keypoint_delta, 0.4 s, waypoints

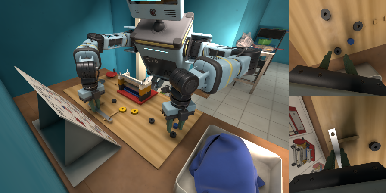R -241 440 547, 1 100 0, 66 0 75, 17. L 128 406 389, 0 100 0, 96 0 29, 39. Base. Camera 470, 1 55 83, 100 -2 0

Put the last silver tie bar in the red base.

R500452500518499509482499491 B500500500
